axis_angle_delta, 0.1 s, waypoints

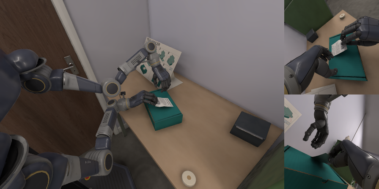R 544 72 128, 81 -38 -46, 42 -19 89, 0, tips 15 41 123, 21 52 125, 4 55 124, -12 53 121, -27 52 110. L 615 140 138, -6 7 -100, -21 97 8, 40, tips 15 -19 124, 21 -74 125, 4 -74 125, -13 -75 122, -27 -77 109. Base. Camera 303 -400 649, 26 70 -66, 89 -44 -12

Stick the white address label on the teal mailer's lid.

right position: -0.6 0.0 -1.4; rotation: 0.40 0.91 0.01 2.4; thumb: 0.1 0.3 -0.1; index: -0.1 -0.4 -0.1; middle: 0.0 -0.1 -0.1; ring: 0.0 0.0 0.0; little: 0.0 0.0 0.0
left position: -0.5 -3.3 0.0; rotation: 0.56 -0.29 -0.78 3.5; gripper: 4.0; thumb: 0.0 0.0 0.0; index: 0.0 0.1 0.0; ring: 0.0 0.0 0.0; little: 0.0 0.0 0.0
base: 0.0 0.0 0.0
